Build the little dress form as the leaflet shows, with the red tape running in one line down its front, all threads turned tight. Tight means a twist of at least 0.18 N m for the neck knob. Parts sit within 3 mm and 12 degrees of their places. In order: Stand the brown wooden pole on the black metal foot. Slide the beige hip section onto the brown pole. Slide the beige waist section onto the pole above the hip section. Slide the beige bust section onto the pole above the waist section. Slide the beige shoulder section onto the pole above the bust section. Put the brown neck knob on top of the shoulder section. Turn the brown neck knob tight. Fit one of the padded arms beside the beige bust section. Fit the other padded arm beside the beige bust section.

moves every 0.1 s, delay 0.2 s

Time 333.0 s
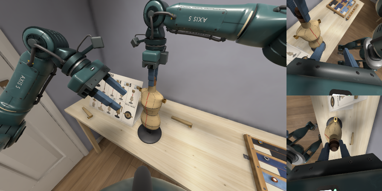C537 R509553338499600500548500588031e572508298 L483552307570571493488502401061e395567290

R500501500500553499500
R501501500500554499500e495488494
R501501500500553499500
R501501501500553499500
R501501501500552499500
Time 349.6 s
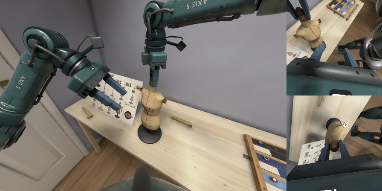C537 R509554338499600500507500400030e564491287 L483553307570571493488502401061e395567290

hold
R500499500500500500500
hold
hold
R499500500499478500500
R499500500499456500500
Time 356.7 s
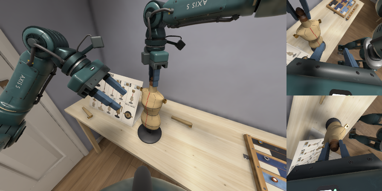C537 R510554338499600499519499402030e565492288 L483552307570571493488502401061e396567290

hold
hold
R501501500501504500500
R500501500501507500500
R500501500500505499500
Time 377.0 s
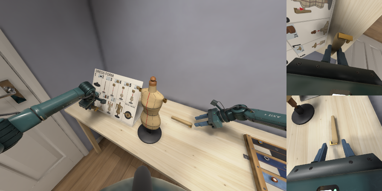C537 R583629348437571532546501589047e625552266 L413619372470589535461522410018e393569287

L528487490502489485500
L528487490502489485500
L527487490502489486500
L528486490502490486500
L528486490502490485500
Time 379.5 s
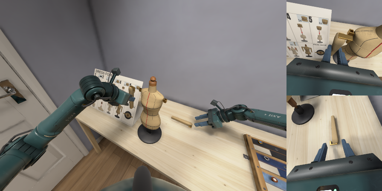C537 R583629348437571532546501589047e625552266 L486579345546565561580501440018e404587285

hold
L501500501
L505499504501501499500
L508499508501501498500
L510498510502502498500
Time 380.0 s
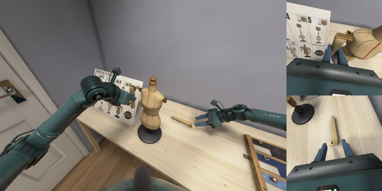C537 R583629348437571532546501589047e625552266 L487579345546564562580500440018e406587285

L511498510502502498500
L510498509502501497500
L509498509502501497500
L506499505
L502499502
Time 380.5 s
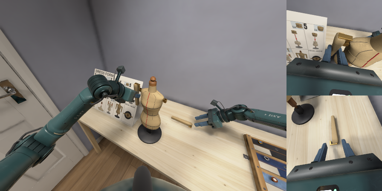C537 R583629348437571532546501589047e625552266 L492578350550560562579498438018e409588287

hold
hold
L500501500
L500503499500501500500
L500505499
L500505499
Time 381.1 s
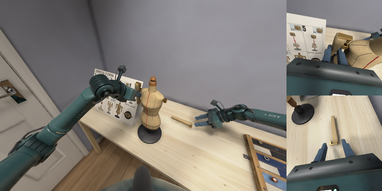C537 R583629348437571532546501589047e625552266 L494577351551559562578498438018e410588287

L499506500
L499506500
L500506500
L500505500
L500506500
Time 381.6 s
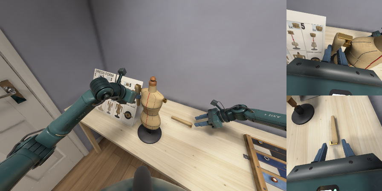C537 R583629348437571532546501589047e625552266 L493580351552559562578498437018e410589286

L500506500
L500506500
hold
hold
hold
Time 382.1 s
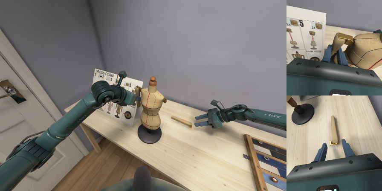C537 R583629348437571532546501589047e625552266 L493583351552559562578498437019e409591285

L501501500500500500513
hold
L500500500
hold
R497504501500502500500 L496495496
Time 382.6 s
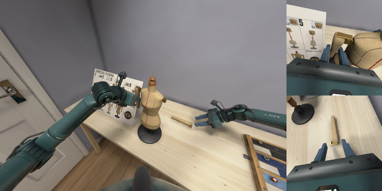C537 R583629348437571532546501589047e625552266 L494584351552559562578498437031e409591284

R492512503500505500500 L491489489
R487517505500505500500 L487484484
R486516507 L485482482
R486514508 L489486486
R486514509 L495494494
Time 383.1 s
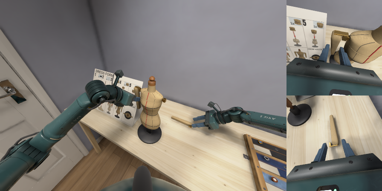C537 R579633349439571535551501586047e624554268 L490580347552559562578498437031e406589283

R489512506 L499499499
R495506503
hold
hold
hold
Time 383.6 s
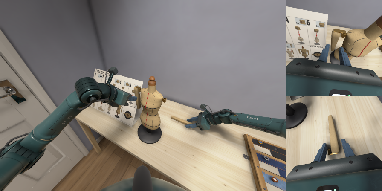C537 R574639353439571536551501586047e620558273 L487576343552559562578498437031e403588283

R500501500
R500502500
R499504500
R499505500
R500500500
hold
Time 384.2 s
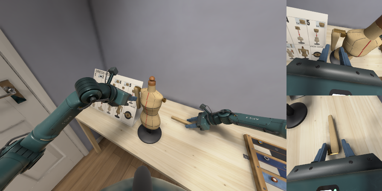C537 R574640353439571536551500586047e620559273 L487576343552559562578498437031e403588283

hold
hold
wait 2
R500499500
R500498500500500500493
R500498500
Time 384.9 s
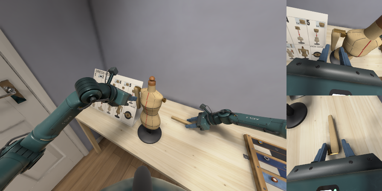C537 R574640353439571536551500586047e620558273 L487576343552559562578498437031e403588283

R500499500500500500493
R500500500500500500493
R500500500500500500493
hold
R500500500500500500493
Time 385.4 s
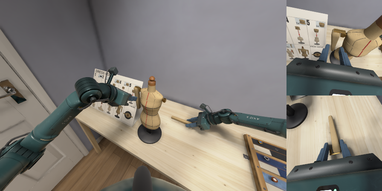C537 R574639353439571536551500586034e620558273 L487576343552559562578498437031e403588283

hold
hold
hold
R500500500500500500515
hold
hold
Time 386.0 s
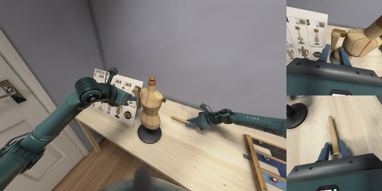C537 R574639353439571536551500586031e620558273 L487576343552559562578498437031e403588283

hold
R497500502501499500500
R493500506501497500500
R492500506500497500500
R496500504
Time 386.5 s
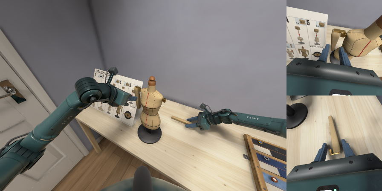C537 R573639353439571536551500586046e620558273 L487576343552559562578498437031e403588283

hold
R500500500
hold
R500501500
R500503500
R500505500500499500500
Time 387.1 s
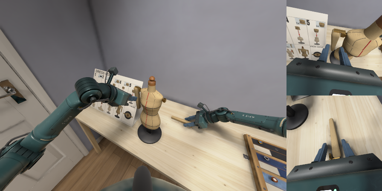C537 R571639355438571534548500588046e618559275 L487576343552559562578498437031e403588283

R500505501
R500500500
hold
hold
hold
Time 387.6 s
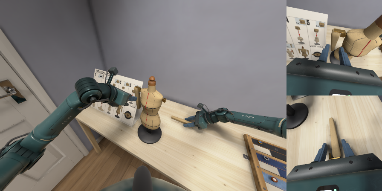C537 R571640355438571534548500588046e618560275 L487576343552559562578498437031e403588283

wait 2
R500499500
R500498500500500500493
hold
R501499500500500500493
R500500500500500500493
R500500501500500500493
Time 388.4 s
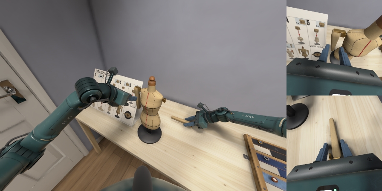C537 R571639355438571534548500588039e618559275 L487576343552559562578498437031e403588283

R500500500500500500493
R500500500500500500493
R500500500500500500493
hold
hold
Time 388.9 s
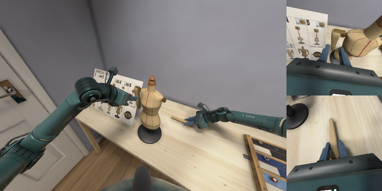C537 R571639355438571534548500588024e618559275 L487576343552559562578498437031e403588283

R500500500500500500493
hold
R500500500500500500493
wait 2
R500485500 L498485500506501504503
R499469500 L495470500511503507505
R494462501496502500500 L494463500514503509500
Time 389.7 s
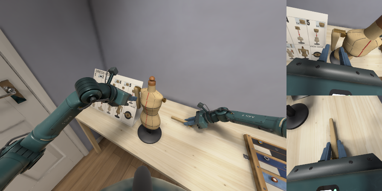C537 R571639355438571534547500588021e618559275 L487576343551559562578499437031e403588283

R488462501492505501500 L494463501514503509500
R482462502488507502500 L495464501513503509500
R478462502485509503500 L495464500513503508505
R475462502484509504500e491474512 L495464499514503508500
R474461502484509504500e490472511 L495463500514503508500
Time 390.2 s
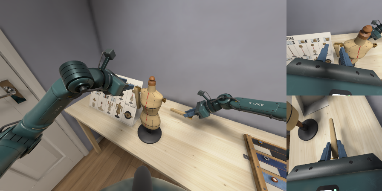C537 R565618356438573529555513583021e620548275 L484556343546550574572528436040e402578289

R473460502484510504500 L495463500513503509500
R473461501484510503500 L495464500513503509505
R473460501485510503500 L495463500514503508500
R472460501486511503500 L495466500513503508500
R471459500486512504500 L497478500508502505500
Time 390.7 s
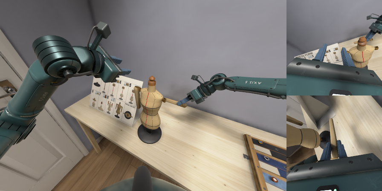C537 R550597357437575519566539564021e614534281 L481536343543537582562554443046e400566293

R471459500486512504500
R470459499486512503500e482473507
R469458499486513503500
R469459499486513503500
R469460498486512503500
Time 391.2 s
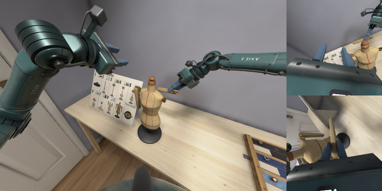C537 R534574357435575513574557536021e606521285 L480529343543531585557563448046e399561294

R469463497487512503500
R468464497487512503500
R468466497486512504500
R467468496486512504500
R466470495486512504500e476482502
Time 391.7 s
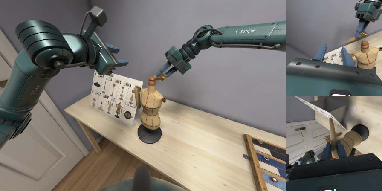C537 R517553355433574509574567503021e595509288 L480529343543531585557563448046e399562294

R466472495486512504500e475483501
R467473495486512504500
R467474494486512504500
R466474494486512505500
R468475494487511504500
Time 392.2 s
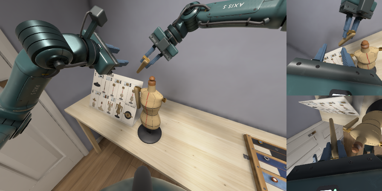C537 R498537352428570505565569468021e582500289 L480529343543531585557563448046e399561294

R480484497492506503500
R493495499498502501500
L501500500
hold
R500500500 L500501501
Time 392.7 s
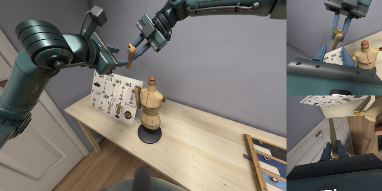C537 R487529350425566503557566451021e574496289 L480529343543531585557563448046e399561294

L504507507500498500500
L508514513500497499500
L510515517500497499500
L509513520500498499500
L510510521
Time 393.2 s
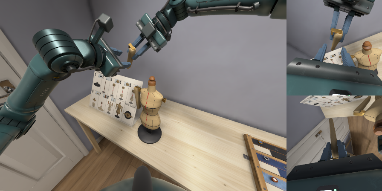C537 R488529350425566503557566451021e574496289 L482533346541531586559562449046e401563295

L510509520
L507506516
L505504511
L502502506
L501501502
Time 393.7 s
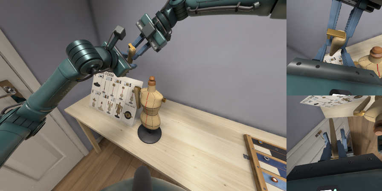C537 R488529350425567503557566451021e574496289 L487537356540530586560562450046e406566297

hold
L500500500500500500493
hold
L500500500500500500493
L500500500500500500493
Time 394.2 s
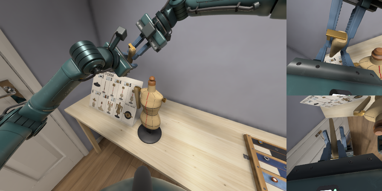C537 R488529350425566503557566451021e574496289 L488537357540530586560562450039e407567297

L500500500500500500493
L500500500500500500493
L500500500500500500493
L500500500500500500493
L500500499500500500493
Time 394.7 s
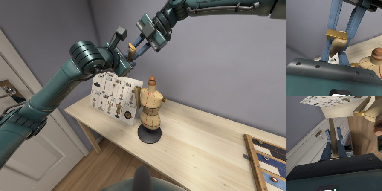C537 R488529350425567503557566451021e574496289 L488537357540530586560562450022e407567297

L501500499500500500493
hold
L501500499500500500493
L501500499500500500504
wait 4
R499499501500501501519
hold
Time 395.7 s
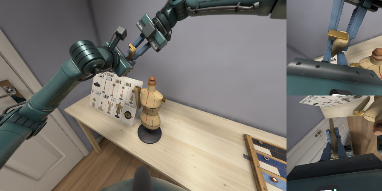C537 R488529350426567503557566451020e574496289 L488537358540530586561562450017e407566297

R500500500500500500500 L500500500
hold
hold
hold
R507493500500500500507
R521481500
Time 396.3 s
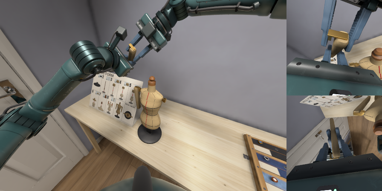C537 R488529350425567503557566450039e574496289 L488537357540530586561562450018e407567297

R531475499502499500511 L500501497
R531480497505497499500 L499504494
R527489495508494498510 L497511486496501499500
R525495494512491497500e517496488 L494520474489501496500
R524500493514490496503 L493527463484501494500
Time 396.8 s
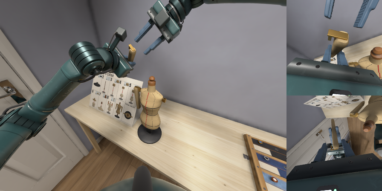C537 R499520350426567504558567454050e580494286 L487538356540530586561562450018e406567296

R523502492515489496500 L493532457482502494500
R523502493515489496500 L496534456482502494500
R523502493515490496500 L502532458482501494500
R524502493515489496505 L511529460483501494500
R523502493515489496500 L519526464487500495500
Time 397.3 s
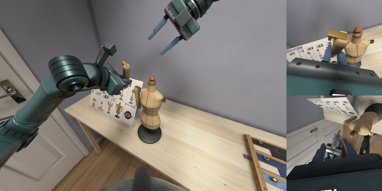C537 R512520346429570509568571483055e590494279 L484553337546548575564540435018e400574290

R523502493515490496500 L528523469489499495500
R523502493515490496500 L536520472491499495500
R523502493515489496505 L543518474492499496500
R523501493515489496500 L546517475492499496500e543506515
R523501493515490496500 L546517481492498496500e538498515
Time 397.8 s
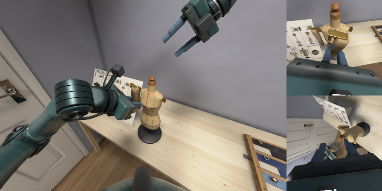C537 R524521342433572516574565517060e602497272 L496567319552559562567517428018e409582291

R523501493515490496500 L545519491493495496500e533490515
R523501493514489496505 L541521506495492497500e530493511
R523501494514489496500 L535524521496487498500e527492509
R522502493515489496500 L525520523497488498500e521494506
R522502493515489496500 L512510514
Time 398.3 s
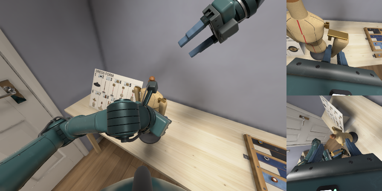C537 R537522338434572524572550548070e612503265 L520577312551564558573503432018e429581299

R522501493515490496504
R522500493515490496500e515514484
R522501493515489497503e514515484
R522501493515489497500
R522501493514490496500
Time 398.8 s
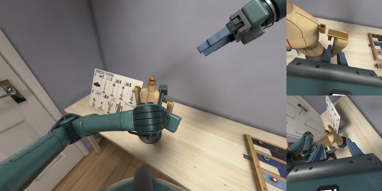C537 R549523334435569532563527572074e621511257 L527582318546564561580500440018e435579300

R522500493515490496500
R517500495512492497500
R508501498505496498500
R501501500500499499503
R499500500 L499500500
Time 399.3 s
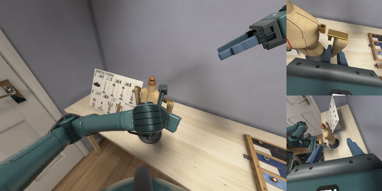C537 R561523331433564538550501587077e627521250 L527582318546564561580500440018e435579300

R500500500500500500500
hold
hold
hold
hold
